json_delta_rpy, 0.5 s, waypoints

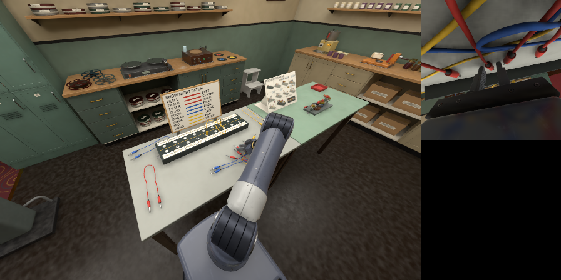R 470 -414 18, 71 27 -65, -35 94 0, 26. Base. Head -31 45. Camera 10 109 762, 60 -37 -71, -52 -85 0

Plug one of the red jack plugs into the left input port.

{"arm": {"position": {"x": -0.4, "y": -0.3, "z": -2.0}, "rotation": {"roll": 0.0, "pitch": 0.0, "yaw": -0.1}, "grip": 0.00}, "base": {"forward": -0.1, "left": 0.0, "turn_left": 0.0}}
